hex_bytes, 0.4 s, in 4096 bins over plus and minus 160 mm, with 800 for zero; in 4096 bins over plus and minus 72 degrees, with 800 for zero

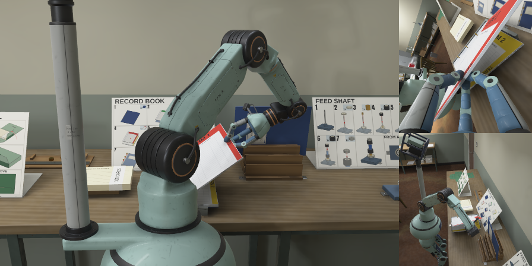R 108 491 1273, -85 51 -10, 49 86 16, 0, tips 0 -11 146, 5 4 146, -5 4 145. Base. Camera 683, 0 34 94, 100 -1 0

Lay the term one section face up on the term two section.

7AD8A694B87C87F8A5C15800800800800800800800800800800800800
